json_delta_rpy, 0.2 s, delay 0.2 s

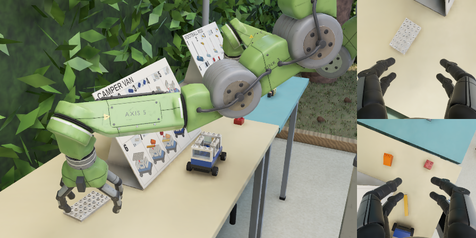R 429 -256 141, 17 -28 -95, -85 -53 0, 60, tips 18 -38 147, 18 38 146, -18 38 147, -18 -38 147. L 422 423 90, 19 -28 -94, -83 -56 0, 94, tips 18 57 147, 18 -53 147, -18 -54 147, -18 55 147. Base. Camera -162 934 629, 51 -76 -40, -83 -56 0

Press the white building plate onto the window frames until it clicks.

{"right": {"grip": 0.48}, "left": {"position": {"x": 24.8, "y": -18.1, "z": -2.8}, "rotation": {"roll": 3.8, "pitch": 1.6, "yaw": -6.6}, "grip": 0.53, "thumb": {"thumb_x": 0.0, "thumb_y": -5.2, "thumb_z": -0.5}, "index": {"index_x": 0.0, "index_y": 4.6, "index_z": -5.9}, "middle": {"middle_x": 0.0, "middle_y": 4.8, "middle_z": -6.5}, "ring": {"ring_x": 0.0, "ring_y": -5.0, "ring_z": -6.4}}}
